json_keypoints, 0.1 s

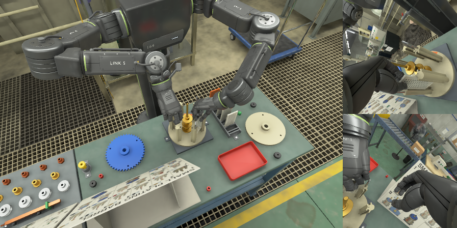R 481 -127 243, 0 0 -100, 100 -1 0, 17, tips 12 25 105, 20 54 105, 5 54 106, -8 33 56, -18 33 50. L 483 -23 161, 16 -34 -93, 85 53 -5, 1, tips 13 -31 105, 20 -44 106, 5 -46 105, -8 -35 51, -18 -33 46. Base. Camera 837 -281 824, -53 21 -82, 44 90 -6
{"right": {"points": [480.8, -127.5, 362.6, 462.4, -127.2, 242.7, 498.9, -127.4, 242.6], "thumb": [12.5, 25.0, 104.7], "index": [19.7, 53.9, 105.3], "middle": [5.3, 54.3, 105.5], "ring": [-8.3, 33.4, 55.6], "little": [-18.2, 32.8, 50.5]}, "left": {"points": [463.8, 17.3, 272.2, 491.7, -17.4, 160.2, 473.6, -28.8, 161.3], "thumb": [12.8, -31.3, 105.1], "index": [20.2, -44.4, 105.8], "middle": [5.2, -46.3, 105.4], "ring": [-8.1, -34.7, 51.4], "little": [-17.9, -33.3, 46.3]}, "base": [0.0, 0.0, 0.000]}

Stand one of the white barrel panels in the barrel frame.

{"right": {"points": [480.9, -127.4, 362.6, 462.5, -127.1, 242.6, 498.8, -127.3, 242.6], "thumb": [12.6, 24.8, 104.7], "index": [19.7, 53.8, 105.3], "middle": [5.3, 53.6, 105.2], "ring": [-8.3, 33.3, 55.6], "little": [-17.4, 32.6, 50.2]}, "left": {"points": [463.0, 18.1, 243.4, 490.7, -16.9, 131.6, 473.7, -27.6, 132.5], "thumb": [14.8, -38.5, 103.0], "index": [19.1, -40.8, 104.9], "middle": [5.5, -43.4, 104.7], "ring": [-8.2, -34.8, 51.2], "little": [-17.4, -33.1, 46.8]}, "base": [0.1, 0.2, 0.000]}
